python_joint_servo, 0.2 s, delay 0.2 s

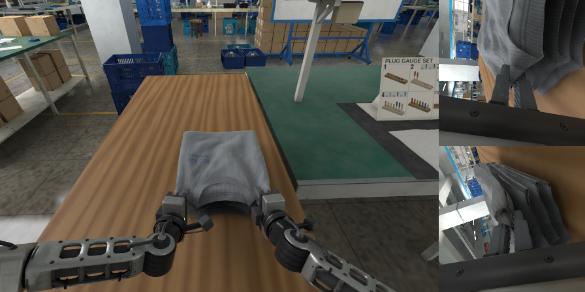R joints 15 30 -51 101 -35 -42 -17, 521 -112 70, 94 16 -31, -31 -5 -95, 8. L joints 46 34 -93 101 -31 -65 12, 515 98 69, 94 -10 -32, -31 3 -95, 9. Torso joints 465. Base. Head 0 38. Camera 126 0 551, 79 0 -61, 0 -100 0
right.servo_j([0.266, 0.523, -0.893, 1.765, -0.604, -0.727, -0.302])
right.gripper.move(0.008)
left.servo_j([0.800, 0.601, -1.624, 1.762, -0.534, -1.132, 0.211])
left.gripper.move(0.009)
torso.move(0.465)
base.move(0.000, 0.000, 0.000)
head.move(0.001, 0.662)

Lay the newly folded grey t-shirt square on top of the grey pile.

right.servo_j([0.272, 0.519, -0.891, 1.753, -0.605, -0.720, -0.301])
right.gripper.move(0.007)
left.servo_j([0.802, 0.595, -1.622, 1.749, -0.533, -1.125, 0.212])
head.move(0.000, 0.663)
